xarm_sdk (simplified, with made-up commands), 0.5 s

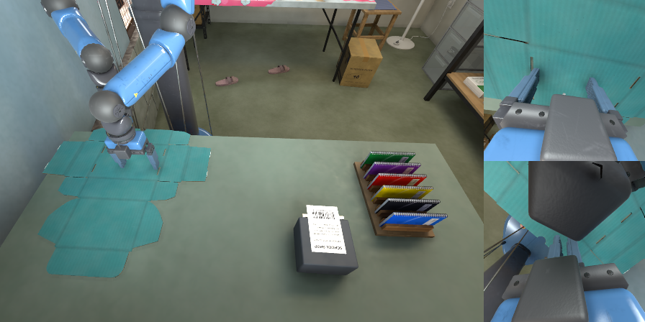R 346 2 884, 24 10 -97, 85 -51 15, 14. L 464 74 856, 0 1 -100, 3 -100 -1, 94. Base. Camera 880 422 1455, -60 -4 -80, -8 100 1
right.set_servo_cartesian([346.0, 1.6, 883.6, 171.0, -12.1, 60.8])
right.set_gripper_position(126)
left.set_servo_cartesian([464.4, 73.7, 856.4, -179.7, -0.3, 1.9])
left.set_gripper_position(850)
base.move(0.0, 0.0, 0.0)

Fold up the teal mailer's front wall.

right.set_servo_cartesian([297.6, -10.4, 867.5, 179.1, -0.9, 87.6])
right.set_gripper_position(13)
left.set_servo_cartesian([464.4, 74.6, 845.6, -179.9, -0.5, 1.8])
base.move(-0.1, 0.0, 0.0)
